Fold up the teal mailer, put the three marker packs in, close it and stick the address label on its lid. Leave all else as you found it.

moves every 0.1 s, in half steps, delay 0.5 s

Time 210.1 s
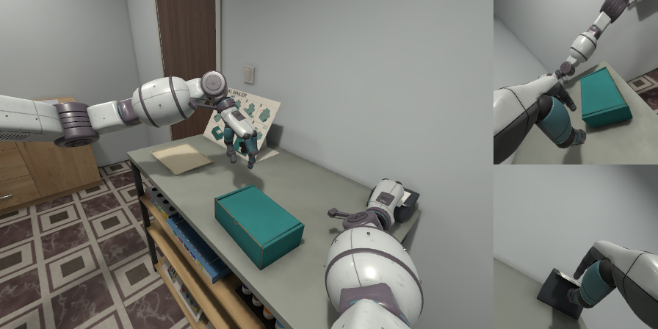C529 R617607400560558555543418538014t521534653i523582655m509554593e520565263 L500587416508599493423511563031t521477653i521406655m509446593e372564418

Rt500504500i500497500 Lt500497500i501504500
Rt500505500i500495500 Lt500493500i501508500
R500498500i500495500 Lt500491500i501510500
Rt500504500i501495500 Lt500490500i501506500
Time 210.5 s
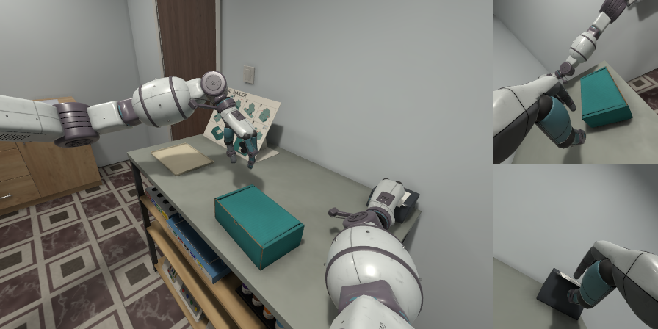C529 R617607400561557555543418538014t521534653i523582655m509554593e520565263 L500587416508599493423511563031t521477653i521406655m509446593e372564419

Rt500504500i501495500 Lt500497500i501506500
Rt500504500i501495500 Lt500497500
Rt500504500i500495500 Lt500499500
Rt500504500i500495500 Lt500494499i500506499m500500498
Rt500504500i501495500 Lt500498500i500501500m499500500
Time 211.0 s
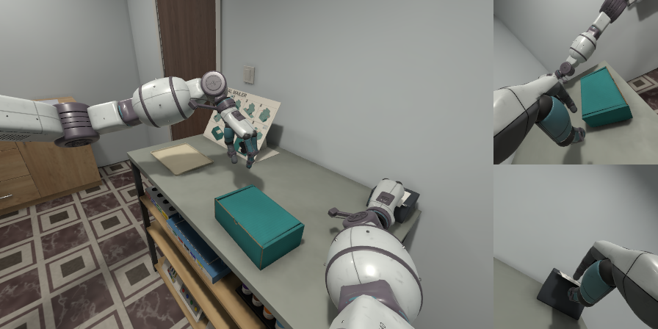C529 R617607400561558555543418538007t521538653i523577655m509554593e520565263 L500587416508599493423511563019t521470653i523415655m509446593e372564418

Rt500504500i500500499 Lt500497499i500503499m499500500
Rt500505500i500501499 Lt500501500i500497500m500500501
Rt500502499i501495499
Rt501506498i502488498m500500497
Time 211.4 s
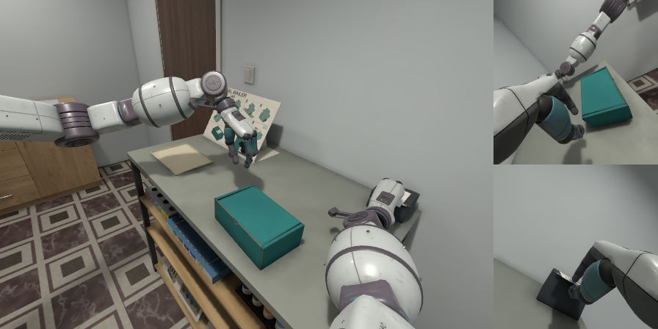C529 R617607400561558555543418538000t522543653i524572655m509554593e520565263 L500587416508599493423511563013t522466653i523420655m509446593e372564418

Rt501510496i503483495m500499496
Rt501513495i502484494m500499496
R500504502t501512496m500500496
R500502500498500500500m500500496
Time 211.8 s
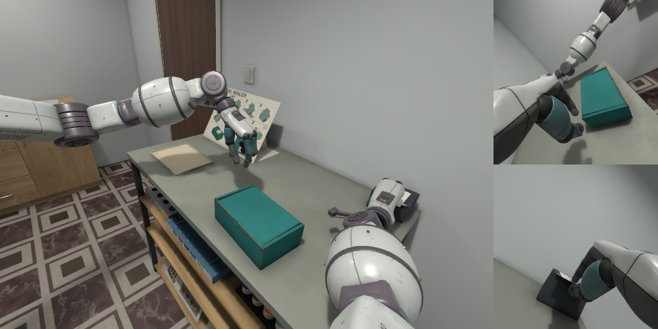C529 R617606399561557555543418538000t522546654i524572655m509554593e520565263 L500587416508599493423511563009t522463653i524421654m508446593e372564418

R500500500m500500496
R500498500m500500496
R500498500t501509497m500500496
R500496500m500500496
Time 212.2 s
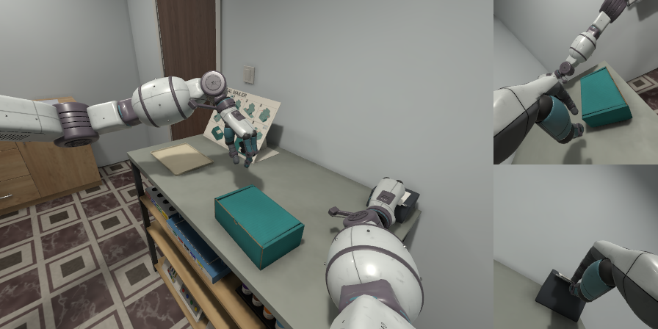C529 R617606400561557555543418538000t522549652i525568655m509554589e520565263 L500587416508599493423511563011t522464653i523419654m509446593e372564418

R500496500m500500497
R500496500m500501497
R498496498
R498490498
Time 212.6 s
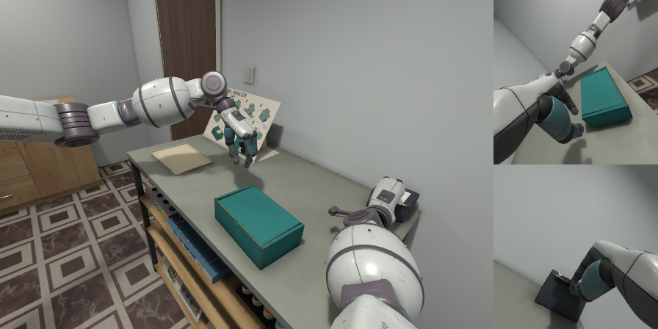C529 R618605400561557555542418538000t522549652i525567655m509554584e520565263 L500587416508599493423511563011t522464653i523419654m509446593e372564419

R496480497
R493464493
R489448489
R486440488
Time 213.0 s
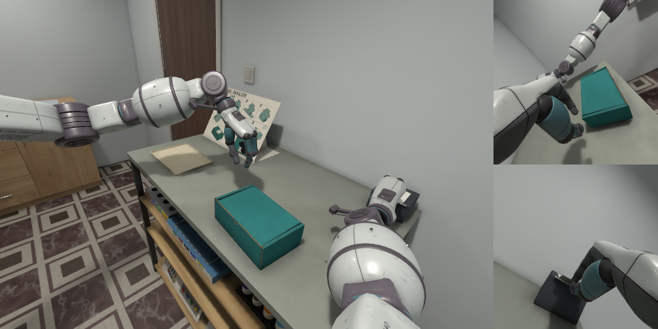C529 R618604400561557555543418538000t522550652i525567655m509555579e521564263 L500587416508599493423511563011t522464653i523419654m509446593e372564419

R484440484
R475440477e523464446
R462438469e526462434
R436450462500502500500e520470425
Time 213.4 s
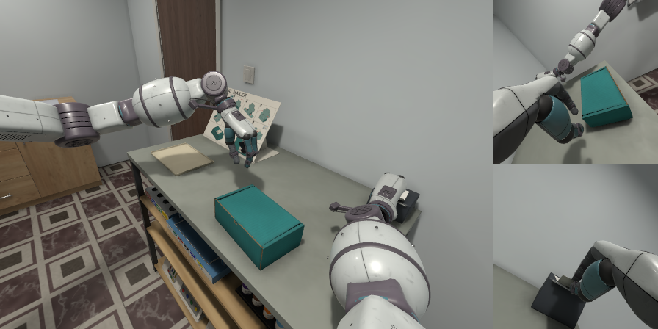C529 R617599399561557555543418538000t522550652i525565654m509555579e523562258 L500587416508599493423511563011t522464653i523419654m509446593e372564419

R404470462e512486426
R379484470500502500500e504496437
R370494481500504500500
R368498491
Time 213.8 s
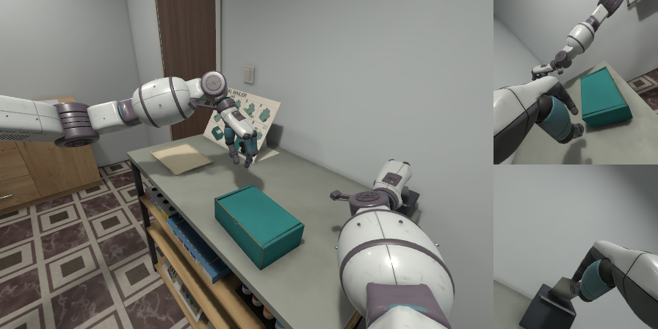C529 R612586395561557555542418538000t522550652i525565654m509555579e527555247 L500587416508599493423511563011t522464653i523419654m509446593e372564419

R368502495498504502500
R372500495 L498508498503504504500
R376500492500504500500e496516499 L493520493509512509500
R386504489e494516503 L490524489510514511500
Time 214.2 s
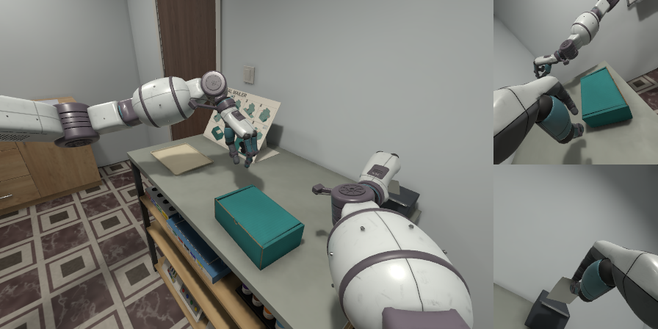C529 R592580388562557554543418537000t522550652i525565654m509555579e529554234 L500587416508599493423511563011t522464653i523419654m509446593e372564418

R395504488500502500500e493518505
R404500489500502500500e491520507 L498502500
R406504490500504500500e492522513
R406504490
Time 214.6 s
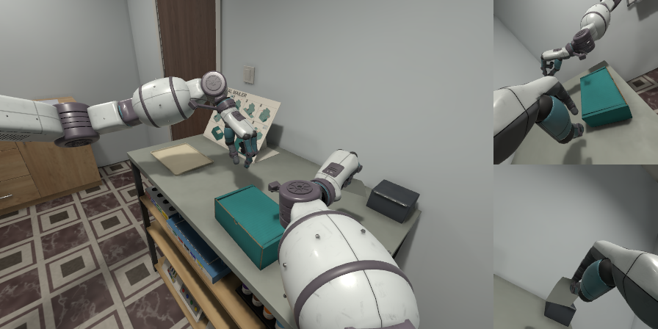C529 R566579386563558552544418537000t522550652i525565654m509555579e528557232 L499588416506600494424509565011t522464653i523419654m509446593e373563418

R406502490
R406504488500504500500
R406506488t502510497i502489496m500501500e486530530
R408506490500504500500e486528532
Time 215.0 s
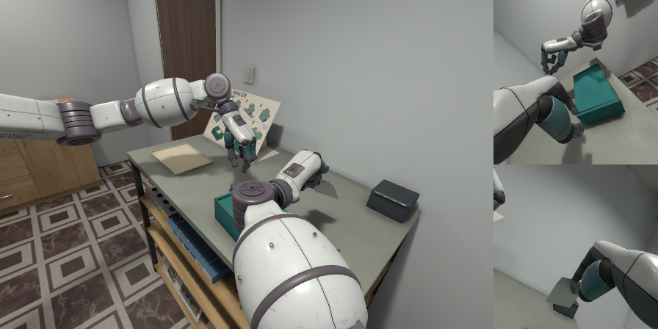C529 R545579382564557551545418536000t522550652i525565654m509555579e526561232 L498591415502600497428503569011t522464653i523419654m509446593e374563418

R410506490e482530535 L500500500
R428506493e484526528
R463502497
hold
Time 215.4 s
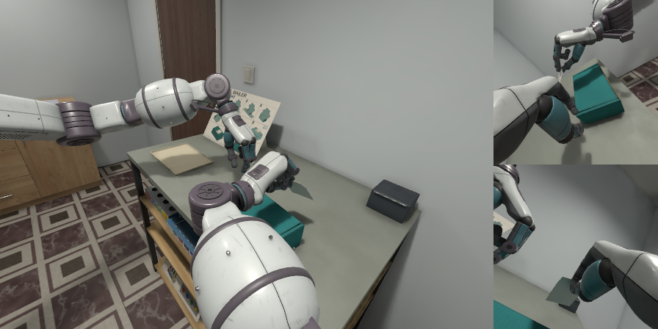C529 R525580380565558550546418535000t522550652i525565654m509555579e524567237 L498591415502600497428504569011t522464653i523419654m509446593e374563418

hold
hold
hold
hold
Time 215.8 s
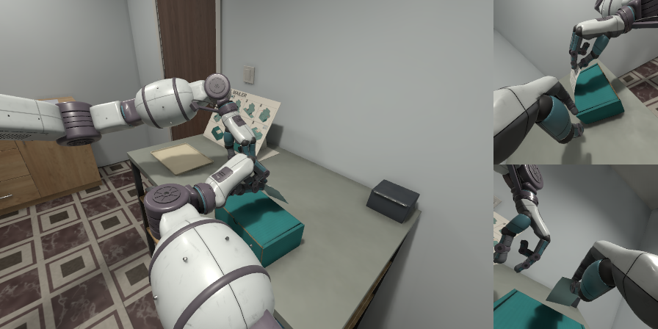C529 R509581377566557549546418534000t522550652i525565654m509556579e521571241 L498591415502600497428504569011t522464653i523419654m509446593e374563418

hold
hold
hold
L500498498
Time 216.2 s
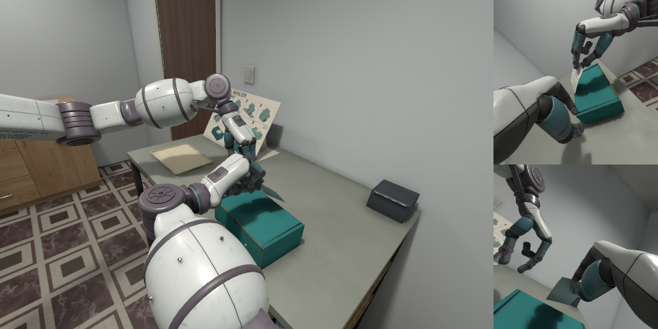C529 R509581377566557549546418534000t522550652i525565654m509556579e521571241 L498591415502600497428504569011t522464653i523419654m509446593e374563418

hold
hold
hold
R496506503509510507500
R496510503518520514500 L504502497500502500500
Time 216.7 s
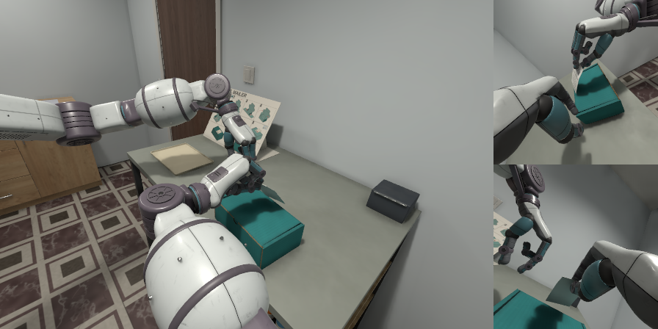C529 R509581378566557549546418534000t522550652i525565654m509556579e521571241 L498591415502600497428504569011t522464653i523419654m509446593e374563418

R494518503518520514500 L522502481502504500500
R496522501513512508500 L543502460502506502500
R491532493506506503500 L559500440502508502500
R486540486e489518495 L562502435502508502500
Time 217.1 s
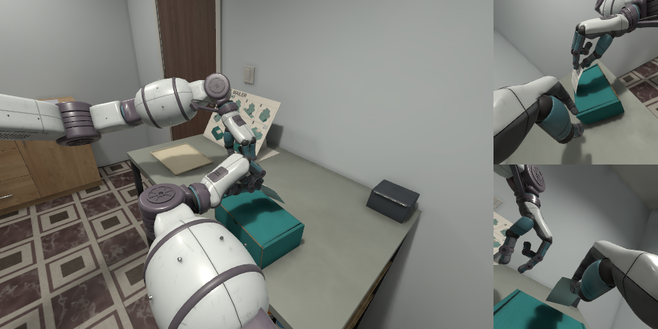C529 R509581377566557549547418533000t522550652i525565654m509556579e520572242 L498591415502600497428504569011t522464653i523419654m509446593e374563418

R480548485496498501500e493514491 L554504436502506502500
R480548487494496503500e494512485 L545508444
R482548488494496503500e492514485 L538512449
R487540492e491512491 L536516451
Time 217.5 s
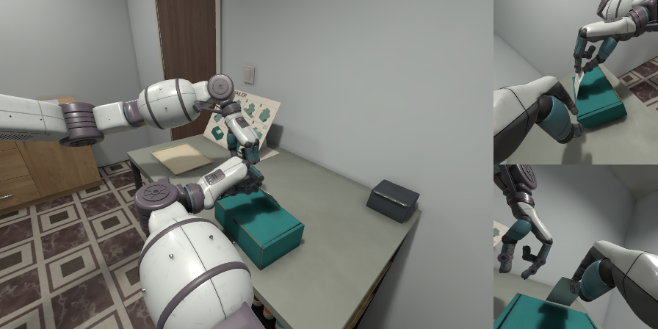C529 R508584378566558548557420518000t522550652i525565654m509556579e515580246 L504591410502600498430502571011t522464653i523419654m509446593e382563416

R495526495 L534522453
Rt503510497 L532524455
L520528471
L508532487
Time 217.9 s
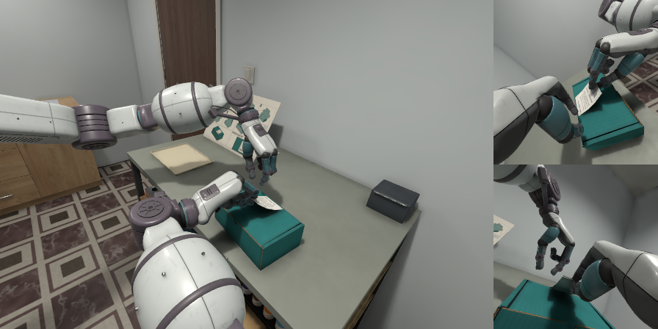C529 R504594375565559547557421521000t522550652i525565654m509556579e514583243 L514592397500600499432501574011t522464653i523419654m509446593e392563412

L500532500
L498528500
L500516500
hold
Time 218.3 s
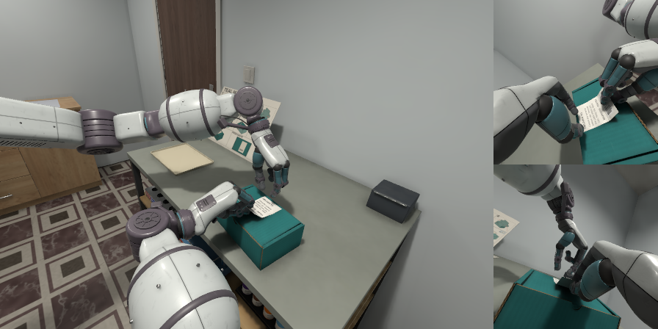C529 R503598374565560547557421522000t522550652i525565654m509556579e513584243 L521597388500600499432501574011t522464653i523419654m509446593e397566408

R500502502 Lt500494499i500504499m500500498
Lt501489498i501509498m500501496
Lt501486497i501512497
Lm500500496
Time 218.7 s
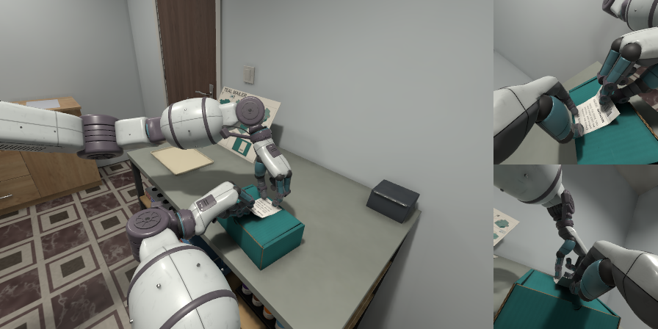C529 R503598374565560547557421522000t522550652i525565654m509556579e513584243 L522601387501600499432502573011t521464653i523420654m509446593e397568407

Lt499509502i499494502m500500503
R501498504 Li498490503m500500503
Li498488503
Lt499509502i498488503m500499502
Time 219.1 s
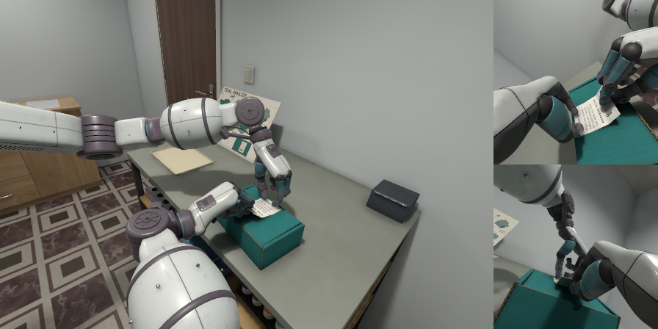C529 R503599374565560547557421522000t522550652i525565654m509556579e513584243 L522601386501600499432502573002t522457652i524423654m509446590e397568406

R500502502 L500512502t499508502i498488503
Lt500508502i498487503
Rt502505498i501495498 Lt500508501i498487502
Rt499500500i500500501 Lt500507501i499490501
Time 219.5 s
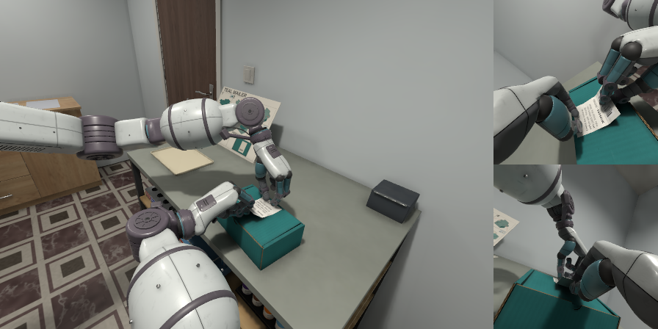C529 R503598374565560547557421522000t522550652i525565654m509556579e513584243 L521601387501600499432502573002t522459652i524426653m509447592e397568407

Rt500499500i500501500
Rt500499500
Rt500499500i500501499 Li499494501
Rt501499500i500502500 Li499495501
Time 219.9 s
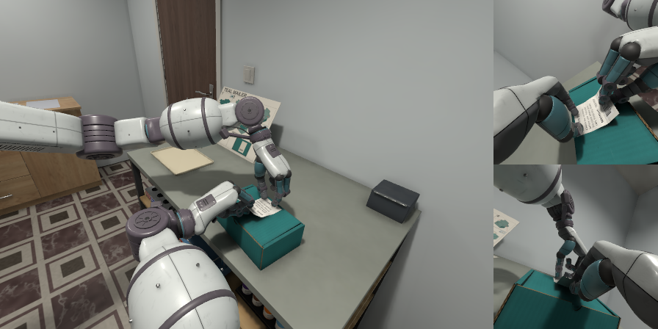C529 R503598374565560547557421522000t522550652i525565654m509556579e513584243 L521601387501600499432501574010t521463653i523420655m509446593e397568407

Rt500495500i499506500m500500501
Rt501490500i499509500m500499506 Li499496501
Rt501488500i499508500m500497506 Li499497501
Rt501489501m500497507
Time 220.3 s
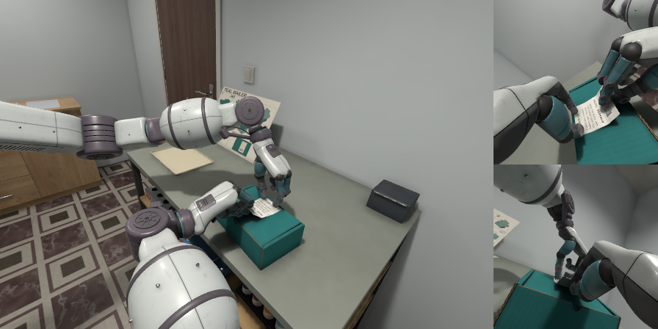C529 R503598374565560547557421522000t521548652i525566654m509556579e513584243 L522601387501600499432501573013t521465653i523417655m509446593e397568407

Rt501493501i499503501m500498505 Lt500504501i499497501
Rt501495501m500500503 Lt500503501i499497500
Rt501496501m500500503 Li499498500
L498514502
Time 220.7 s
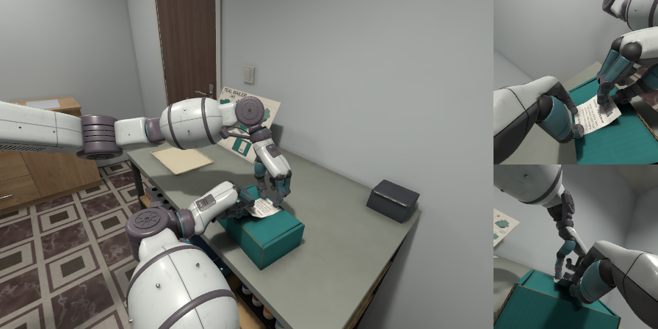C529 R503598374565560547557421522002t521541652i524573654m509555583e513584243 L522601387501600499432502574013t521465653i523417655m509446593e397568407

Rm500501503 L496514501t500503501
Rt501497501 L492514497t500502501i500499500
L489514493
Rt502498502m499501502 L487514492i500501500
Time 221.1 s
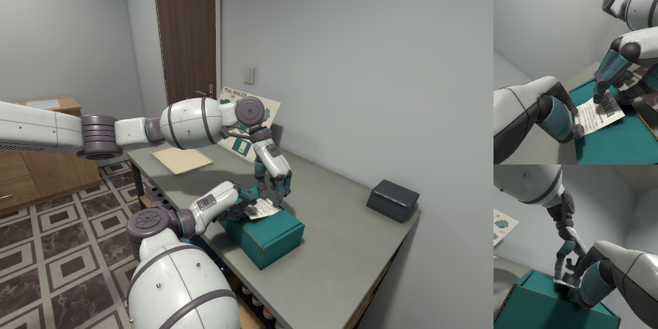C529 R503598374565560547557421521009t521536653i523578655m509553589e513584243 L522601387501600499432501574013t521465653i523417655m509446593e397568407

L487514492
Rt502498501m500501501 L489514495t505502501i500502500
L492514497t505502500
Lt506502500i500502499
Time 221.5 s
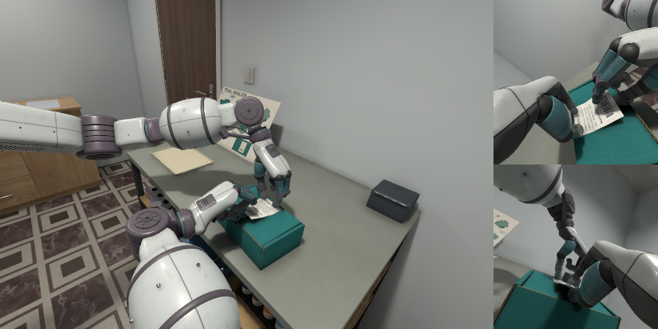C529 R503598374565560547557421522009t521536653i523578655m509553592e513584243 L521601386501600500432501574013t518465654i523417655m509446593e396568407

Lt506502500i500502499
Rt501498501 Li500502499
Lt505501500i500502500
Rt502498500 L498512498
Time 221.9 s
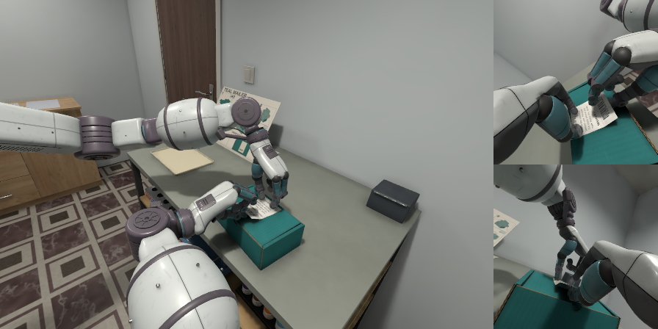C529 R503598374565560547557421522009t521537654i523578655m509554593e513584243 L519601385501600500432501574013t519465654i523418655m509446593e394569407

L495512495498502500500
L491512493t502500500
L485512490t501499501e485502506
L482512488i500499500
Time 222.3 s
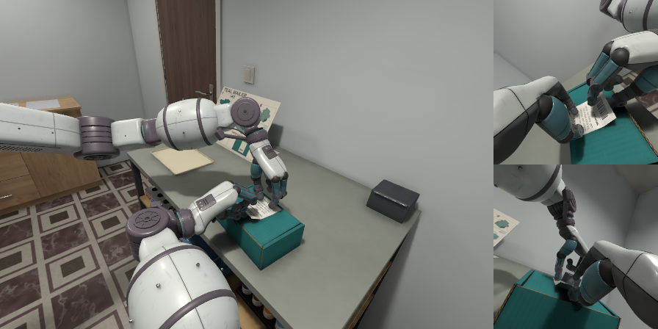C529 R503598374565560547557421522008t521537654i523578655m509554593e513584243 L519601385501600500432501574012t521466653i523420655m509446593e394569407

L480512489t501499501
Rt500499500 L482512486
L484512488
R493500495t499499501 L489512489t504502500
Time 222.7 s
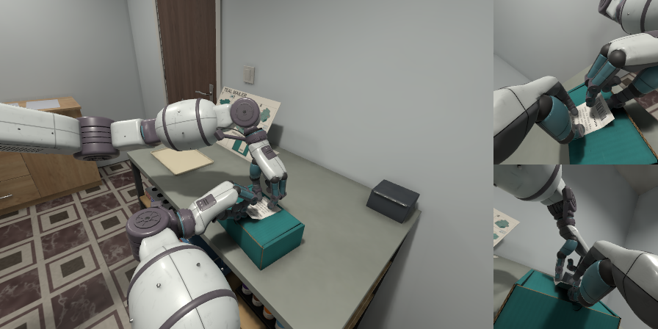C529 R503598374565560547557421522009t522537653i523578655m509554593e513584243 L517601383501600499433501574012t523466653i523421655m509446593e393569408

R480498487 L491512493
R473498475498498498500 Lt505502500
R471498466491494495500t499501500 L496510499
R486498453487490492500t499502499 Li500499500
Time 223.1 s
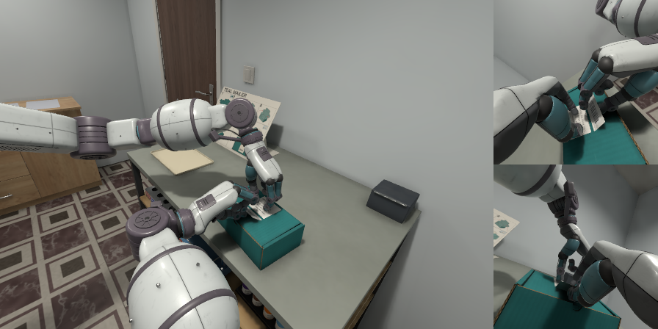C529 R503598374565560547557421522009t523537653i523578655m509554593e513584243 L514602381501600500433501574010t520463653i523420655m509446593e390570409

R508498442485486490500t499503499e531458429
R521500447487486492500e529456430 Lt502502501
R514500470t500501500e517474459 Li500499501
R503502494 Lt501502501
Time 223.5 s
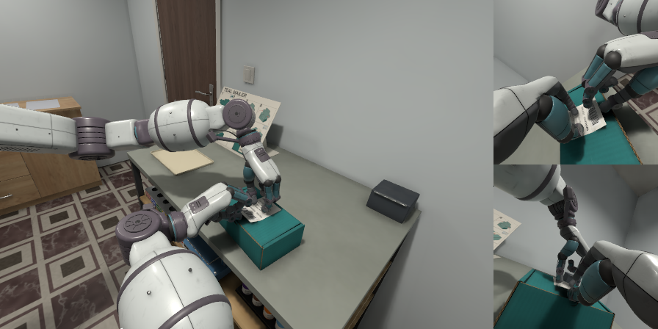C529 R498598369565560547556421525010t522536654i523578655m509554593e513584240 L513602380501600499433501574010t523464653i523420655m509446593e389570409

hold
hold
Lt501502501
hold
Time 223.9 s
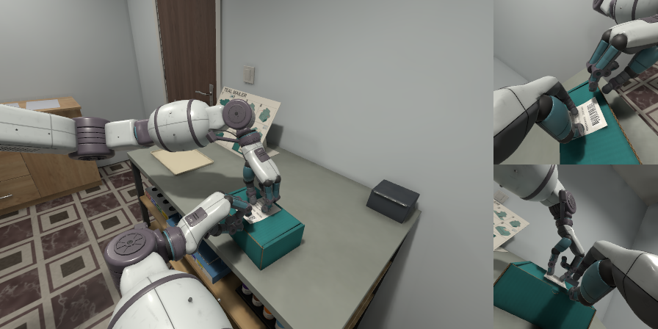C529 R500597360564560547549420536007t521539653i523578655m509554593e517578228 L513602380501600499433501574011t522465653i523420655m509446593e389570409

Lt500502501
hold
Li499499500
Lt500503500
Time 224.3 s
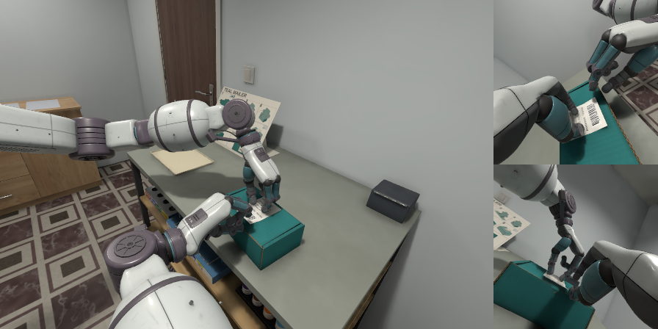C529 R500597360564560547549420536007t521539653i523578655m509554593e518578228 L513602380501600499433501574011t523464653i523420655m509446593e389571409

L498512500500500500500
R502502500 Lt500503500i500499499
hold
Lt499503501
hold
R502502500 Li500501501
R504510483
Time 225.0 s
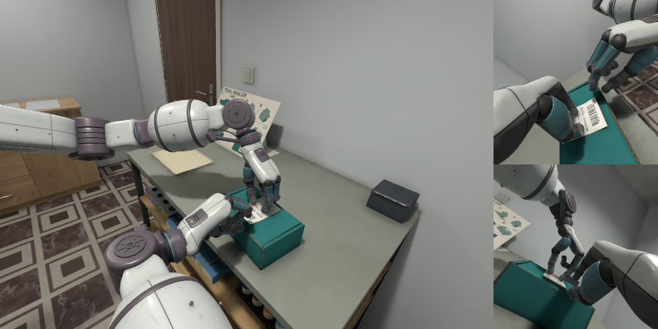C529 R500597360564560547549420536007t521539653i523578655m509554593e518578228 L513602380501600499433501574011t522464653i523419655m509446593e389571409

R506518467500502500500 Lt500504500
R512532466
R519540477
R521532493
R521516503 L496510503
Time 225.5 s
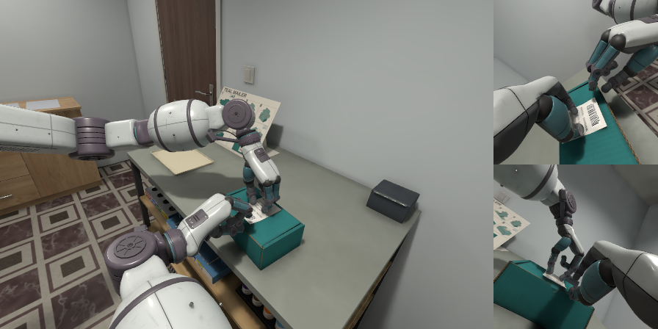C529 R500598359564560547549420536007t521539653i523578655m509554593e517577227 L513602380501600500433501574011t522464653i523419655m509446593e389570409

R513506506 L487512494t499501501
R506502503e504494503 L476512485
Re503494504 L467512478t501501501
L465514476i500500499
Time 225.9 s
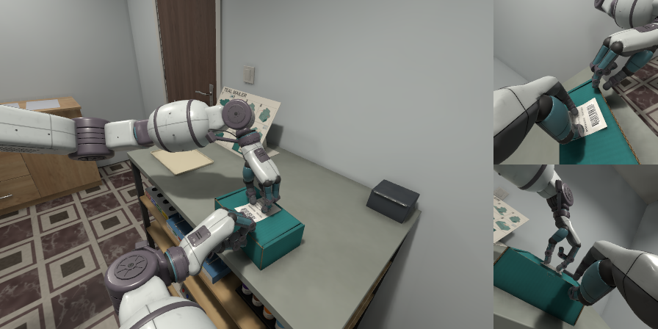C529 R503605353565560547549420535007t521539653i523578655m509554593e517578221 L513602380501600499433501574012t522466653i523420655m509446593e389571409

L467514476t504501500
L469514476498502502500t505501501
L469514476t506501501
L469512478i500500501
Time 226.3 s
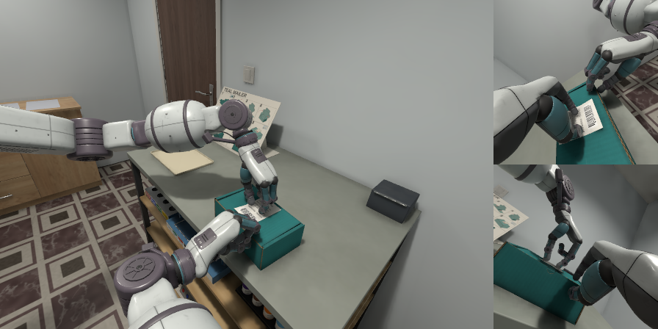C529 R505605354565560547549420535007t521539653i523578655m509554593e517577221 L509602378501600500433501574012t518465653i523420655m509446593e385572410

L478512485498500500500t507502501
Lt507502500
Lt504501500
Li500499500
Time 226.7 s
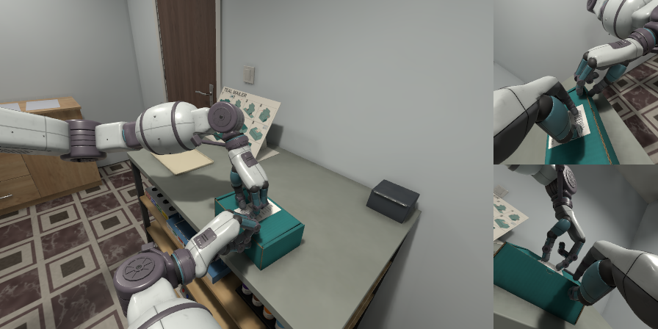C529 R505605354565560547549420535007t521539653i523578655m509554593e517577221 L503602373501600500434500575011t518464653i523420654m509446593e381573411

R500500498t500499500 L500508500t501502500i500497500
R490490485t500495500i500504500 L498492500t500506500i499493500
R484476470t500491500i499507500 L496468503t500510500i499488500
R498454452t500490500i499510500 L490436515495494495500t498511500i498488500
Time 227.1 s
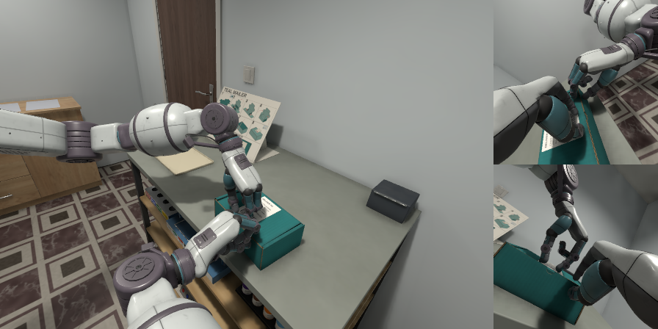C529 R505605354565560547549420535007t521539653i523578655m509554593e517577221 L501602371501600500434501575012t524465653i523421655m509446593e378574411

R520438437t500490500i498511500e518448435 L478420533490488489500t497507500
R540432422t500492500i499509500e520426411 L459428558488486487500i499497500
R551436416 L446444578488486487500
R556446420 L440460593489488489500e410486524
R551458429500500500500 L438474597489490491500e412488520
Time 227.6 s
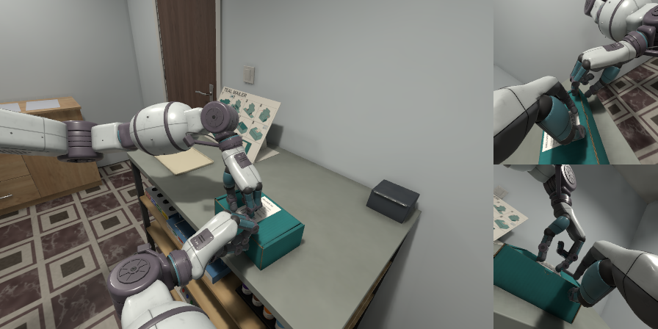C529 R503602350565560547549420535016t521532654i523583655m509555593e518575216 L500598372501600499433501575023t524473653i522411655m509446593e378572412

R532476455 L440484595491490493500
L445496584493492495500
L467500553
L489502522
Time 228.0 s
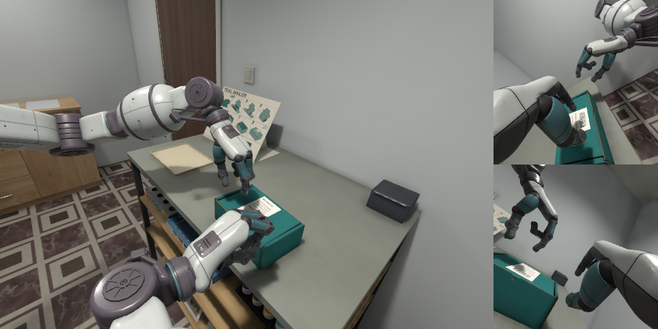C529 R512588334565560547549420535030t521523654i522593655m509555593e520559196 L492584384510599492427513567031t522478653i521406655m509446593e362570417

hold
hold
hold
hold
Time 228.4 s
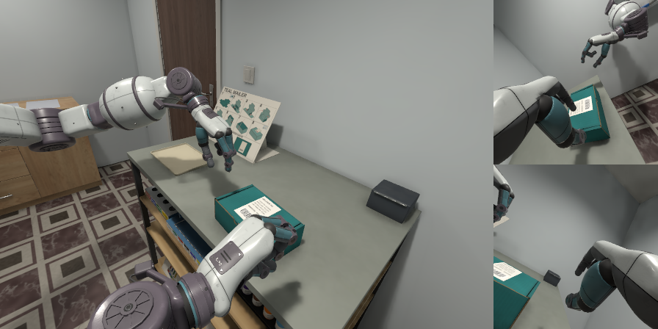C529 R517584326564560547549420535031t521523654i522593655m509555593e519553188 L481581402516598487424521561031t522478654i521406655m509446593e348569419

hold
hold
hold
hold
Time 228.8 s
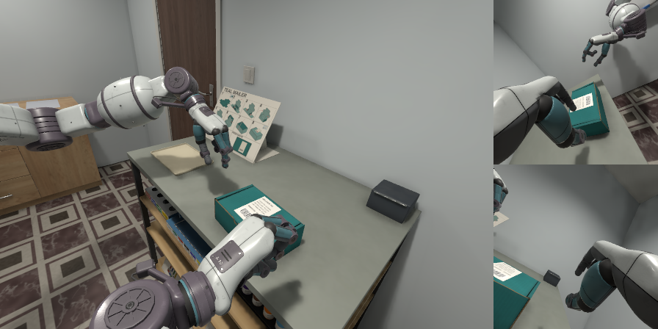C529 R517584327564560547549420535031t521523654i522593655m509555593e519554188 L481581402516598487424521561031t522478654i521406655m509446593e349569420

L500500500
hold
R500500500
hold
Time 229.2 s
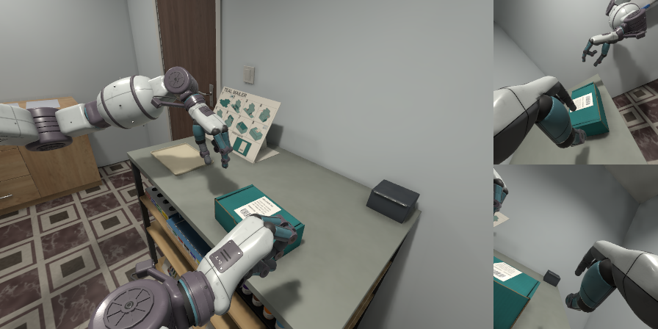C529 R517584327565560547549420535031t521523654i522593655m509555593e519554188 L480581403516598487424521561031t522478654i521406655m509446593e349569420

hold
hold
hold
hold
